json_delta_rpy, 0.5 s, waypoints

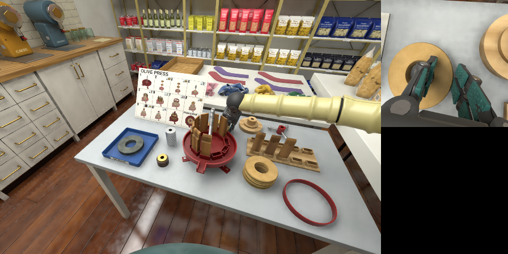R 840 -61 792, 41 4 -91, -28 -95 -17, 38. Head 11 40. Camera 134 15 1353, 75 14 -64, 19 -98 0

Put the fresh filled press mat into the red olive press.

{"arm": {"position": {"x": 0.5, "y": 0.4, "z": 81.6}, "rotation": {"roll": 0.1, "pitch": -0.1, "yaw": 0.5}, "grip": 0.25}, "head": {"pan": 0.2, "tilt": -0.1}}
